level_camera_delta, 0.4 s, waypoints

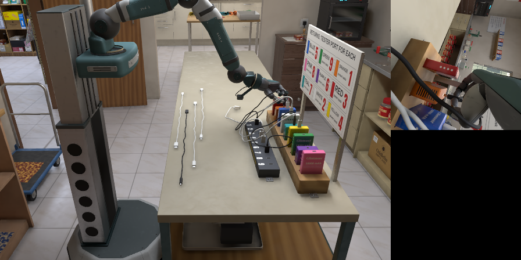R 368 507 1245, 63 52 -58, 70 -7 71, 0, tips 17 35 107, 19 55 108, 7 45 63. Base. Camera 639, -1 45 89, 100 1 0

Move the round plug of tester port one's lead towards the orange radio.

R500505500499500500501t500505498i501495497m500499500 B500500500
